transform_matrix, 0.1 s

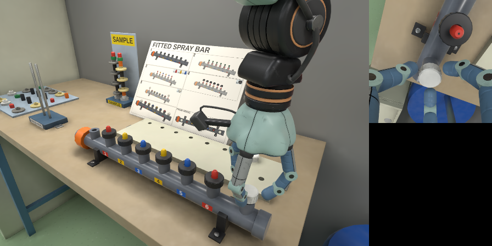R 414 -212 97, -1 1 -100, 100 -9 -1, 38, tips 0 -27 147, 23 13 146, -24 13 147. Base. Camera 118 -289 353, 73 52 -43, 58 -81 1
matrix: 0.087 0.996 -0.006 0.414 0.996 -0.087 0.010 -0.212 0.009 -0.006 -1.000 0.097; gripper: 0.038; thumb: 0.000 -0.027 0.147; index: 0.023 0.013 0.146; middle: -0.024 0.013 0.147
base: 0.000 0.000 0.000

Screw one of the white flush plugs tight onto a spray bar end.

matrix: -0.385 0.923 -0.009 0.414 0.923 0.385 0.004 -0.212 0.008 -0.007 -1.000 0.097
